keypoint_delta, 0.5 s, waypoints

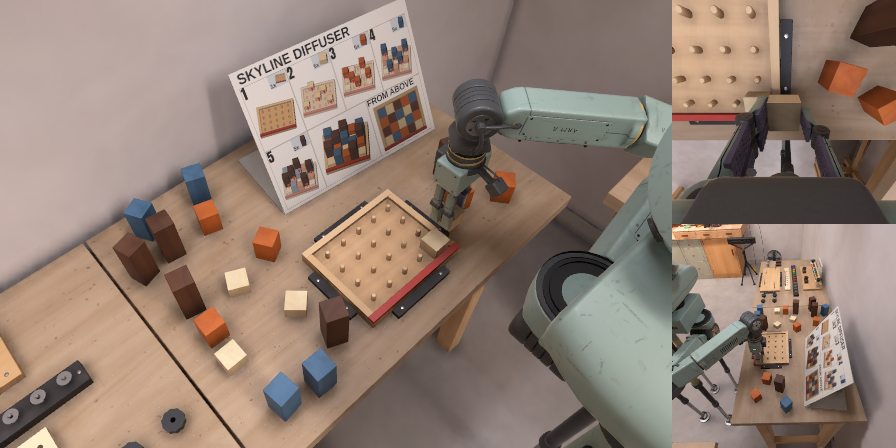R 213 795 607, 1 100 0, 74 -1 68, 39. Base. Camera 1749, 0 81 59, 100 0 0

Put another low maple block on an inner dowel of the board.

R399508497504499506490500494 B500500500
